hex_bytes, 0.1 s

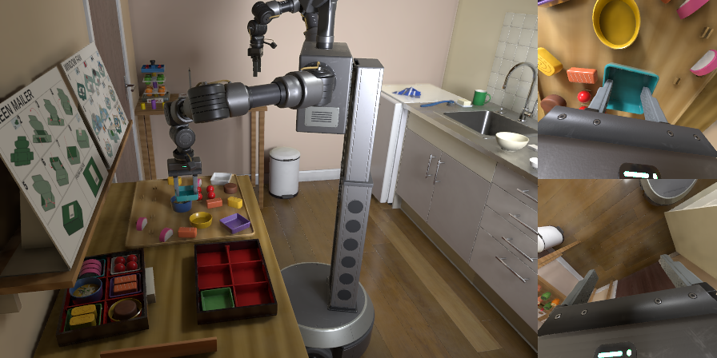R -51 405 2069, 0 100 0, -11 0 -99, 110. L -275 665 1269, -1 100 1, -97 0 -24, 50. Base. Camera 753, 1 43 90, 100 -2 0

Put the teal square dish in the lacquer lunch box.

8008008008008008000009277CE7FC80580E81F850800800800
